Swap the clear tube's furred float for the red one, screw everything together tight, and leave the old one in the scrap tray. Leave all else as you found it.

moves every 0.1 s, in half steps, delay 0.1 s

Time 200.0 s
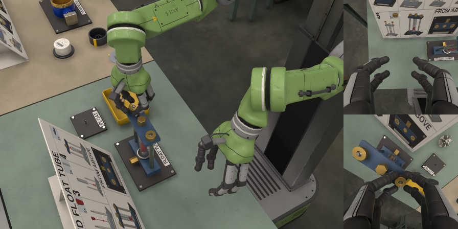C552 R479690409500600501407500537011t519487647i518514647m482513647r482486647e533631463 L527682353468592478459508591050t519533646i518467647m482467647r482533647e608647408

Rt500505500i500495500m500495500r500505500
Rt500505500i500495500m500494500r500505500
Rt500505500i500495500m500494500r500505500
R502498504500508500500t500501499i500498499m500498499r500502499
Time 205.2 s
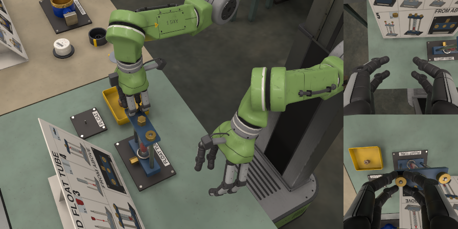C552 R479690409500600500553500415011t519487646i518513646m482513646r482487647e532645462 L527682353468592478459508591050t519533646i518467647m482467647r482533647e608647408

R503498502500382500500
R502498504500382500500
R503498502500382500500
R502498501500382500500
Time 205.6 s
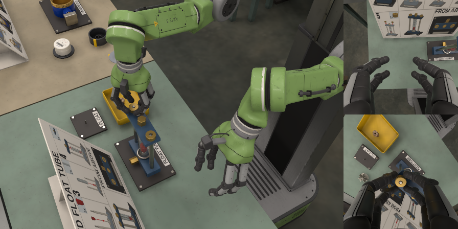C552 R479690409500600500596500473011t519487646i518513646m482513646r482487647e532643463 L527682353468592478459508591050t519533646i518467647m482467647r482533647e608647408

R500500503500380500500
R500498503498382499500
R500498503497382500500
R502498501499382502500
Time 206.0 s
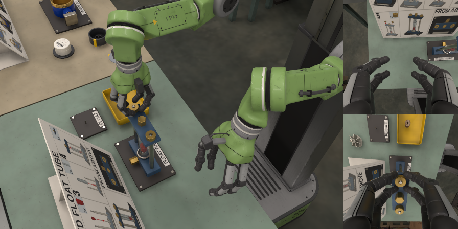C552 R479690409501600500579499562011t519487646i518513646m482513646r482487647e532640463 L527682353468592478459508591050t519533646i518467647m482467647r482533647e608647408

R503498502500382500500
R503498502500382500500
R500498503500382500500
R500500503499382502500
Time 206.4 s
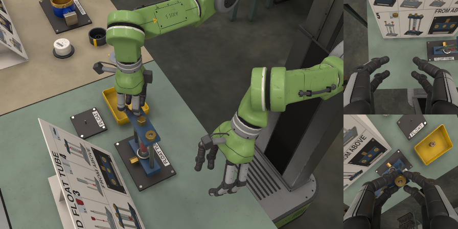C552 R479690409501600500507500600011t519487646i518513646m482513646r482487647e533637463 L527682353468592478459508591050t519533646i518467647m482467647r482533647e608647408

R502500501500382500500
R503500502500382500500
R500500503500382500500
R502502504498388499500
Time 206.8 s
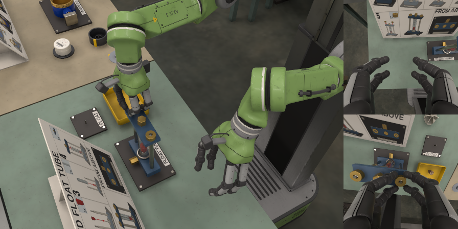C552 R479690409500600501430500572011t519487646i518513646m482513646r482487647e533633463 L527682353468592478459508591050t519533646i518467647m482467647r482533647e608647408

R502500501498428499500
R500500503500470500500
R502498501
hold
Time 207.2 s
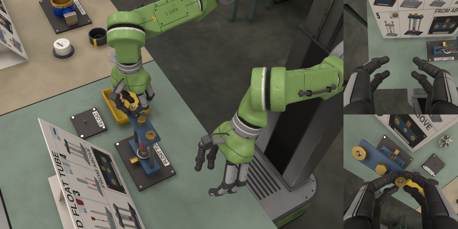C552 R479690409500600500407500536011t519487646i518513646m482513646r482487647e533631463 L527682353468592478459508591050t519533646i518467647m482467647r482533647e608647408

hold
hold
Rt500504500i500495500m500495500r500505500
hold
Rt500504500m500495500r500505500
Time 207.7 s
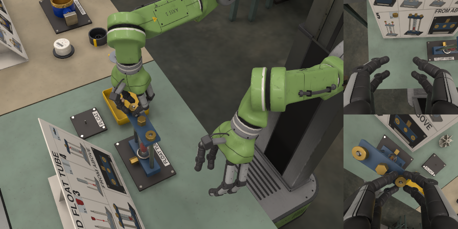C552 R479691409500600501407500537007t519489646i518511647m482512647r482489647e533631463 L527682353468592478459508591050t519533646i518467647m482467647r482533647e608647408

Rt500504500i500495500m500495500r500506500
Rt500504500i500495500m500495500
Rt500505500
Rt500505498i500492496m500492496r500509496
Rt500510495i500484492m500484492r500517492
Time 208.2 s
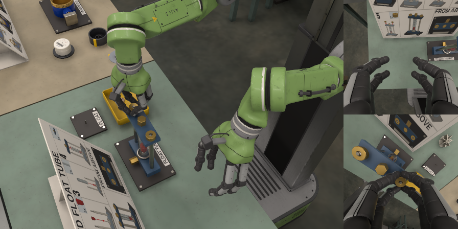C552 R479690409500600501407500537000t519494647i518507648m482507647r482493648e533631463 L527682353468592478459508591050t519533646i518467647m482467647r482533647e608647408

Rt500514492i500478488m500478488r500523487
Rm500479489r500522488
R502498504499504502500
R502498504500512500500t499507497i500488494m500487494r500513493
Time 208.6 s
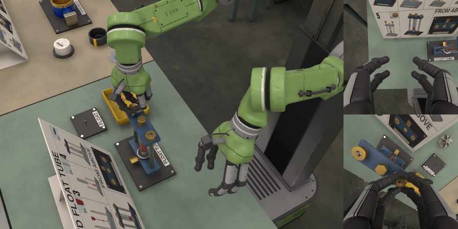C552 R479691409500600501407500537000t519497645i518503645m482503645r482497646e533631463 L527682353468592478459508591050t519533646i518467647m482467647r482533647e608647408

R502498504500538500500
R502498504500578500500t499509496i500486493m500485492r500515492
R502498504500606500500t500508496i500488494m500486493r500513494
R502498504500616500500t500509496i500487494m500485493r500514494
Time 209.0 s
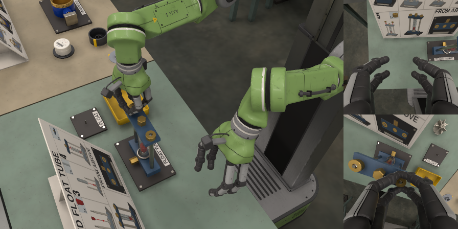C552 R479691409500600501421500561000t519496646i518503645m482504646r482497646e533633463 L527682352468592478459508591050t519533646i518467647m482467647r482533647e608647408

R503498502500618500500t500510495i500485493m500483492r500516492
R503498502500620500500t499512494i500483491m500482490r500518490
R502498501500620500500i500482490m500481489r500519489
R500498503500618500500r500518490
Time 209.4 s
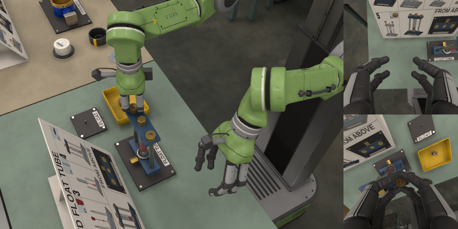C552 R479691409501600500502500600000t519495646i518503646m482504646r482497646e533636463 L527682353468592478459508591050t519533646i518467647m482467647r482533647e608647408

R500498503502618501500t499513493r500519489
R500498503502618501500
R500498503500618500500
R500498503499618502500
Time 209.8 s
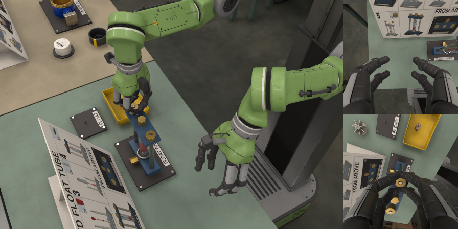C552 R479691409501600500575500566000t519495646i518503646m482504646r482497646e533640463 L527682353468592478459508591050t519533646i518467647m482467647r482533647e608647408

R500498503500618500500
R502498504500620500500
R502498504500620500500r500518490
R502498504500618500500
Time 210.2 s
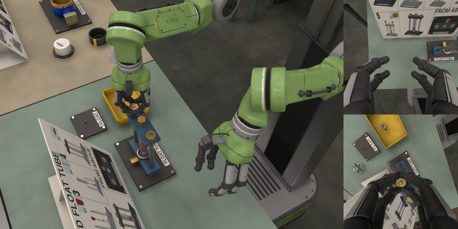C552 R479691409500600500599500488000t518495646i518503646m482504646r482498646e533643463 L527682352468592478459508591050t519533646i518467647m482467647r482533647e608647408

R502498504500618500500
R502498504500618500500
R502498504500618500500
R502498504500618500500
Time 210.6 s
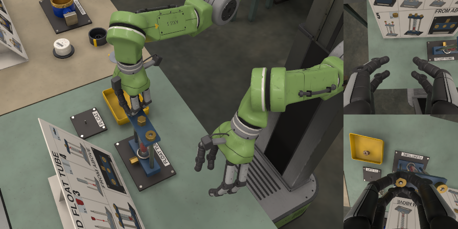C552 R479691409500600500566500425000t518495646i518503646m482505646r482498646e532646462 L527682352468592478459508591050t519533646i518467647m482467647r482533647e608647408

R502498504500620500500
R500498503500620500500
R502498504500618500500
R500498503500618500500
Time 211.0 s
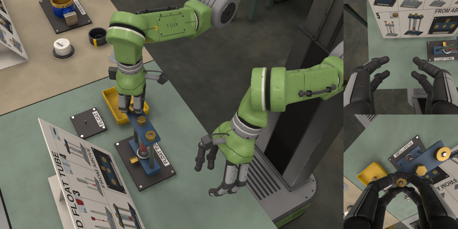C552 R479691409500600501478500403000t518495646i518503646m482506647r482498645e532648462 L527682353468592478459508591050t519533646i518467647m482467647r482533647e608647408

R500498503500618500500
R500498503499618502500
R502498504499618502500m500479489
R502498504500618500500
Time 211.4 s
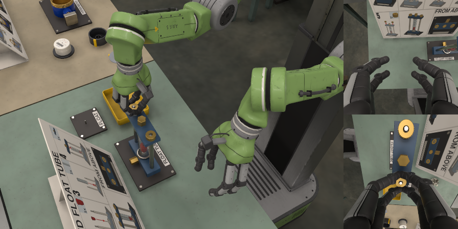C552 R479691409500600501418500442000t518495646i518503646m482505647r482498645e531649461 L527682353468592478459508591050t519533646i518467647m482467647r482533647e608647408

R500498503500594500500
R500498503500550500500
hold
R502498504
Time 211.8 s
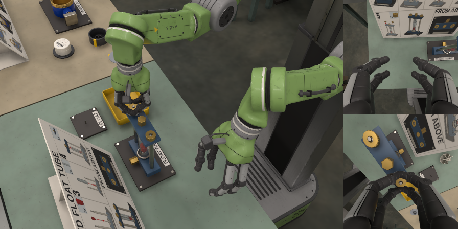C552 R479691409500600501400500502000t518495646i518503646m482505647r482498645e531650461 L527682353468592478459508591050t519533646i518467647m482467647r482533647e608647408

hold
R502498504500494500500t500511495i500485492m500481490r500515492
R502498504500488500500t500504497i500495496m500492494r500504496
R502498504500462500500t500495500i500506500m500504499r500493501
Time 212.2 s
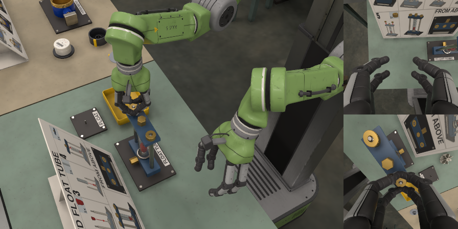C552 R479691409500600501400500500000t519496646i518503646m482505647r482498645e531650461 L527682352468592478459508591050t519533646i518467647m482467647r482533647e608647408

R502496504500422500500t500491501i500511501m500509500r500489501
R502494504497394500500t500489502i500511502r500488502
R502494504498384499500t500492501i500509501m500509501r500490501
R502496504500382500500t500498501i500504501m500503501r500496501
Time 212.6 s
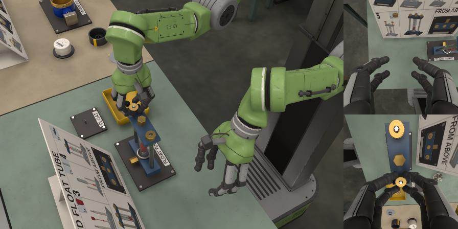C552 R479691409500600500416500447010t519486647i518513646m482512646r482488646e531650461 L527682353468592478459508591050t519533646i518467647m482467647r482533647e608647408

R502494501500380500500t500501500i500501500r500500501
R502498501500380500500i500499500m500499500r500501500e502484501
R500496500500382500500
R503498502500382500500
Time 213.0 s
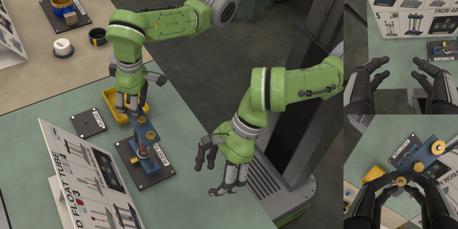C552 R479690409500600500474500404013t519486647i518515647m482514647r482486647e532648462 L527682353468592478459508591050t519533646i518467647m482467647r482533647e608647408

R503498502500382500500
R502498504500382500500
R500498503500382500500
R500498503500382500500
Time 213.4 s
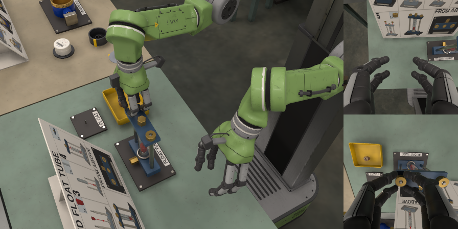C552 R479690409500600500553500415012t519486647i518514647m482514647r482486647e532645462 L527682353468592478459508591050t519533646i518467647m482467647r482533647e608647408

R502498501500382500500
R502500501500382500500
R502498501500382500500
R502498504499382502500
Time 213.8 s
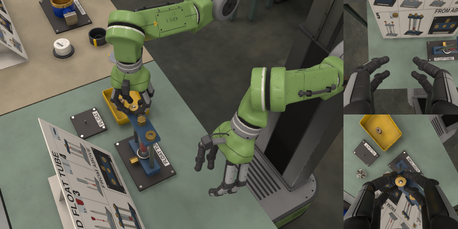C552 R479690409500600500599500483012t519486647i518514647m482514647r482486647e532642463 L527682353468592478459508591050t519533646i518467647m482467647r482533647e608647408

R502498504497382500500
R502500504500382500500
R502498501500382500500
R502498501500380500500
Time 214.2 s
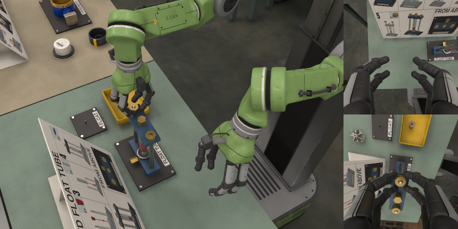C552 R479690409500600500572500569012t519486647i518514647m482514647r482486647e533640463 L527682353468592478459508591050t519533646i518467647m482467647r482533647e608647408

R502498501500380500500
R500500503500382500500
R503500502500382500500
R502500504500382500500
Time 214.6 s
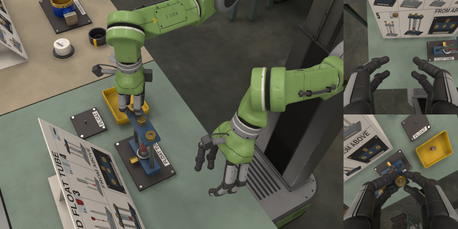C552 R479690409501600500506500600012t519486647i518514647m482514647r482486646e533636463 L527682353468592478459508591050t519533646i518467647m482467647r482533647e608647408

R502500501497382500500
R502502501498382499500e500476500
R500502503500382500500
R500500503500406500500
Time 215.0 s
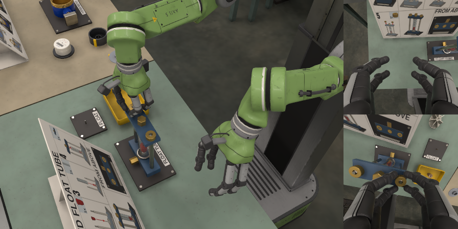C552 R479691409501600500423500564012t519486647i518514647m482514647r482486646e533633463 L527682353468592478459508591050t519533646i518467647m482467647r482533647e608647408

R503500502500452500500
hold
hold
R500498503
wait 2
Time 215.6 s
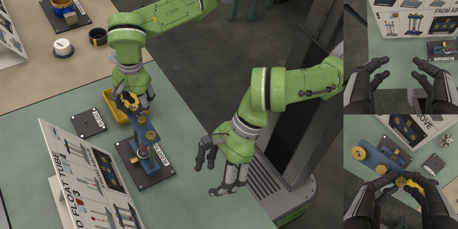C552 R479691409500600501407500537012t519486647i518514647m482514647r482486646e533630463 L527682353468592478459508591050t519533646i518467647m482467647r482533647e608647408

R500498503
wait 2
R502498504
hold
Rt500503500i500497500m500497500r500502500
Rt500505500i500495500m500495500r500505500
Rt500505500i500495500m500495500
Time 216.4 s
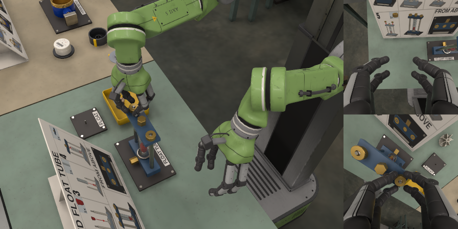C552 R479691409500600501407500537011t519487647i518513647m482513647r482486646e533630464 L527682353468592478459508591050t519533646i518467647m482467647r482533647e608647408

Rt499500500i500495500m500495500r500505500
Ri500497500m500495500r500505500
Ri500500499m500495500r500505500
Rt500509497i500490496m500491496r500509496
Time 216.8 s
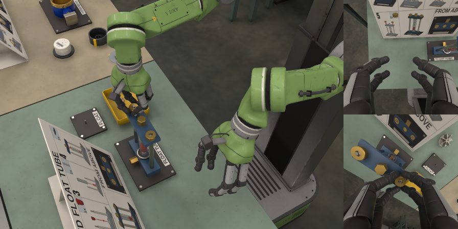C552 R479691409500600501407500537005t518489647i518509647m482507647r482493647e533630463 L527682353468592478459508591050t519533646i518467647m482467647r482533647e608647408

Rt500519491i500476487m500478487r500521487
Rt500520490i500473485m500475484r500525484
R502498504500506500500t500519489i500473483m500471481r500529481
R502498504499520502500t500522487i500470480m500469478r500531479
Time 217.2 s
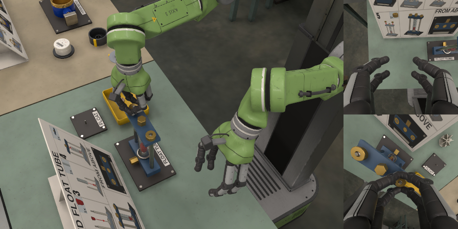C552 R479691409500600501407500537000t518496645i518502644m482503645r482496645e533630463 L527682352468592478459508591050t519533646i518467647m482467647r482533647e608647408

R502498504499556502500t500525484i500467475m500465473r500535474
R503498502500590500500t500528480i500463470m500461468r500538469
R503498502500608500500t499531477i500460465m500458463r500542464
R502498504500612500500t499533475i500459463m500457460r500543461
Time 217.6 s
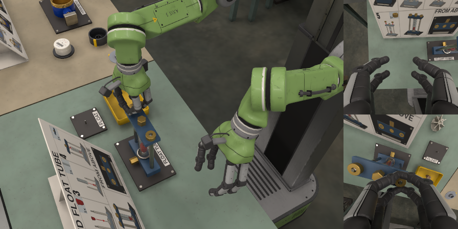C552 R479691409500600501426500567000t519495645i518502644m482503645r482496644e533632464 L527682353468592478459508591050t519533646i518467647m482467647r482533647e608647408

R503498502500614500500r500542462
R503498502500614500500
R503498502500612500500
R502498504500612500500
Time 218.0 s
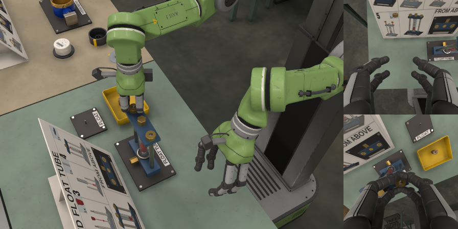C552 R479691409500600500496500600000t519495645i518501643m482503645r482497644e533636463 L527682353468592478459508591050t519533646i518467647m482467647r482533647e608647408

R500498503500612500500m500457461
R500498503500612500500r500542463
R500498503499612502500m500456460
R500498503500612500500
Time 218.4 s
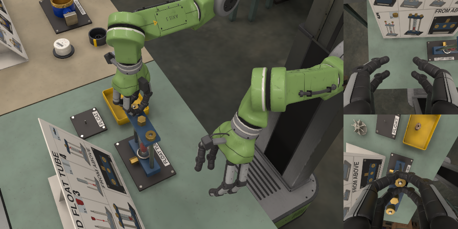C552 R479691409501600500575500566000t519494646i518501643m482504645r482498644e533639463 L527682353468592478459508591050t519533646i518467647m482467647r482533647e608647408

R500498503500612500500
R500498503500612500500i500461465
R500498503500612500500
R499498504500612500500
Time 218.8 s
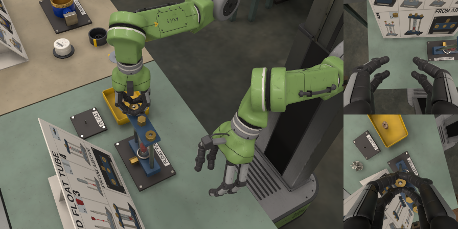C552 R479691409500600499600500493000t519494646i518500642m482504645r482498644e533643463 L527682352468592478459508591050t519533646i518467647m482467647r482533647e608647408

R501498506500614500500m500455459
R501498506500614500500
R502498504500612500500m500454458
R501498506500612500500
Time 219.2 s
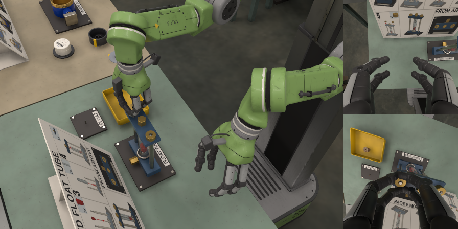C552 R479691409500600500565500424000t518493646i518500642m482506646r482499643e533645463 L527682352468592478459508591050t519533646i518467647m482467647r482533647e608647408

R502498504500612500500m500453457
R502498504500614500500t500536473
R502500504500614500500m500450456r500537466
R500506503500606497500i500462466m500453458r500537465
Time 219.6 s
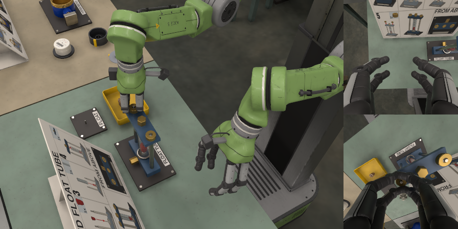C552 R479690409499600500492500400000t518492646i518499642m482506646r482501643e532647462 L527682353468592477459508591050t519533646i518467647m482467647r482533647e608647408

R502506501500570497500
R502506501500528500500
hold
R500506503500500500500t500535474
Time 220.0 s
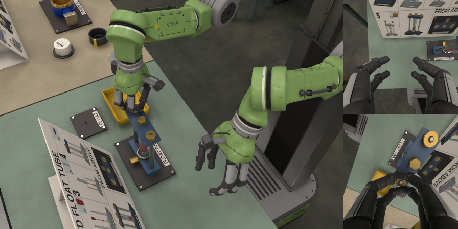C552 R479690409499600500453500412000t518493646i518498642m482506646r482501643e532648462 L527682353468592478459508591050t519533646i518467647m482467647r482533647e608647408

Rt500535475i500463467m500453459r500538466
Rt500523484i500476481m500466474r500525480
Rt500497497i500507500m500497495r500494499
Rt500478500i500531505m500522500r500469504
Rt500477501i500534506m500527501r500467505
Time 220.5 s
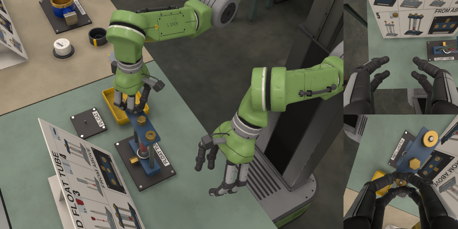C552 R479690409499600500452500412000t518490645i518499640m482506645r482500642e532648462 L527682353468592478459508591050t519533646i518467647m482467647r482533647e608647408

Ri500533507r500472504
Rr500488501
Ri500507500m500504500
R503496502i500504500
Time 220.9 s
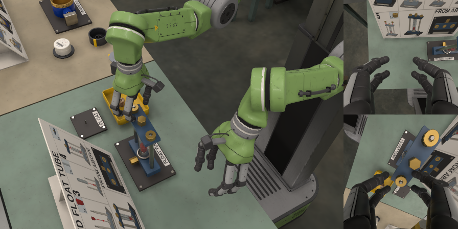C552 R479691409500600500453500412049t518467646i518532647m482532646r482468647e532648462 L527682353468592478459508591050t519533646i518467647m482467647r482533647e608647408

R503486502
R502470501i500500501
R501454508499500502500i500499500
R502446518497500505500i500498500e503478509
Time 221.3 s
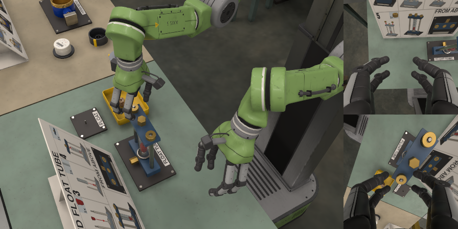C552 R479688409500600500453500412052t518467647i518535647m482533646r482467647e532648462 L527682353468592478459508591050t519533646i518467647m482467647r482533647e608647408

R504458547492500511500e521500537
R506474575489500519500
R507486602484500526500
R506488614482500529500 L502498504
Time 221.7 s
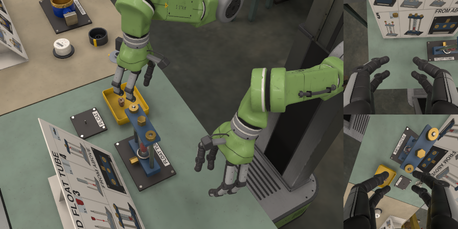C552 R479680417492600495453491412050t518467646i518533647m482533646r482467647e536649469 L527682352468592478459508591050t519533646i518467647m482467647r482533647e608647408

R507490612482500529500
R505490598484500526500
R504494571489500519500
R504498544495500511500
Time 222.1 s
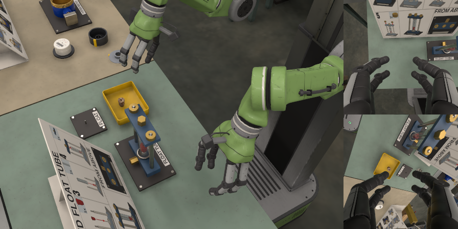C552 R480677440470593481458469415050t518467646i518533647m482533646r482467647e549661487 L527682353468592478459508591050t519533646i518467647m482467647r482533647e608647408

R502500521498502506500
hold
R500500503500500500500
R502498501
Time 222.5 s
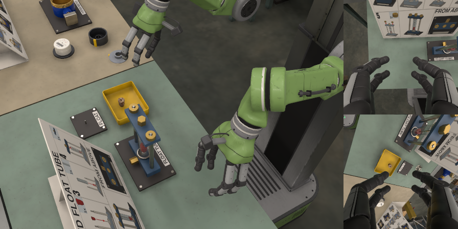C552 R480677444467592479459466416050t518467646i518533647m482533646r482467647e554664491 L527682353468592478459508591050t519533646i518467647m482467647r482533647e608647408

hold
hold
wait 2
R503500500
hold
